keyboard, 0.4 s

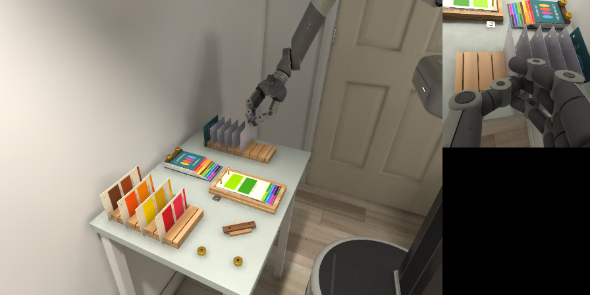R 123 488 983, -53 69 -49, -78 -17 60, 0, tips 0 -5 173, 30 -1 174, 0 13 178, -30 1 173. Base. Camera 599, 0 53 85, 100 1 0

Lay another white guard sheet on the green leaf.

> d1 r36 s8 k2 e2 l1 middle 0 -3 -1 ring 0 -1 0
